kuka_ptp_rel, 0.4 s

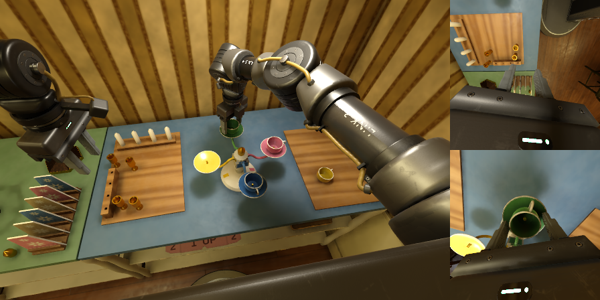R joints 88 -5 -131 35 -62 30 -76, 669 -126 935, 0 0 -100, 58 -82 0, 70. L joints 134 32 -126 131 -59 21 -100, 411 234 1163, 0 0 -100, -97 24 0, 38. Torso joints 840. Base. Camera 123 -12 1527, 59 -9 -80, -16 -99 0

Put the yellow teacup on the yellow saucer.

R: PTP_REL {A1 5.23, A2 7.55, A3 8.19, A4 12.69, A5 -5.12, A6 -6.56, A7 6.48}
L: PTP_REL {A1 0.00, A2 -0.31, A3 0.15, A4 -0.04, A5 0.03, A6 0.10, A7 0.29}
